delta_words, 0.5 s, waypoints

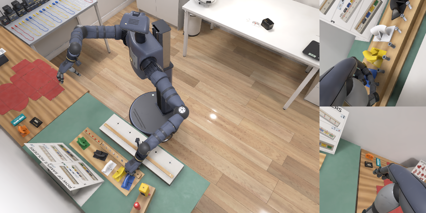R -614 1110 958, 0 100 0, -88 0 -47, 96, tips 15 -12 123, 21 106 124, 4 106 125, -13 107 122, -28 104 102. L -211 1411 440, 9 97 -23, 92 0 39, 0, tips 17 -36 106, 19 -54 108, 7 -43 69, -10 -40 62, -21 -40 56. Base. Camera 1444, -3 84 55, 100 3 0

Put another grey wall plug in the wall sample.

R right 0 tipaway 0 L up 30t501497499i500502498m500500497r500499498l500500498
